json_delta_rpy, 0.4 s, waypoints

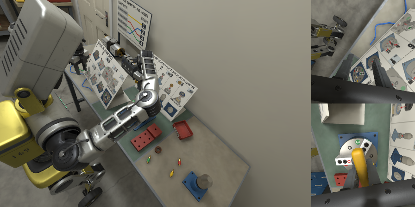R 513 -37 227, -1 0 -100, 99 12 -1, 17. L 309 270 212, 0 0 -100, 94 35 0, 43. Base. Camera 54 -445 820, 57 33 -75, 69 -69 21

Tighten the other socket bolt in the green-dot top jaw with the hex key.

{"right": {"position": {"x": 1.0, "y": -1.2, "z": -0.7}, "rotation": {"roll": 0.2, "pitch": -0.1, "yaw": 53.1}, "grip": 0.00}, "left": {"position": {"x": 0.1, "y": -0.1, "z": 0.0}}, "base": {"forward": 0.1, "left": 0.0, "turn_left": 0.0}}
